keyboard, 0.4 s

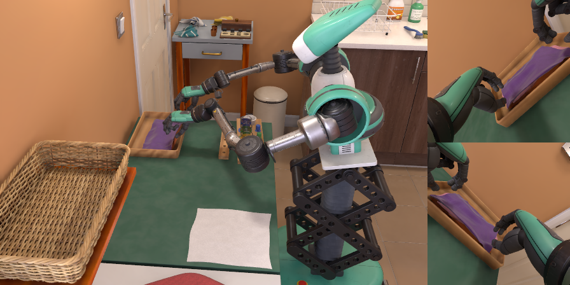R -131 907 1772, -40 92 4, -91 -39 -13, 17, tips 15 31 124, 24 62 125, 7 63 125, -10 40 66, -22 39 59. L -159 917 1592, -40 92 4, 87 39 -29, 23, tips 15 -28 125, 24 -66 125, 6 -66 125, -10 -40 66, -21 -39 59. Base. Camera 1782, 0 52 86, 100 -1 0

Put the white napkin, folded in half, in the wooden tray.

R> a17 r24 w6 k1 l9 L> a10 r28 s3 k1 l9
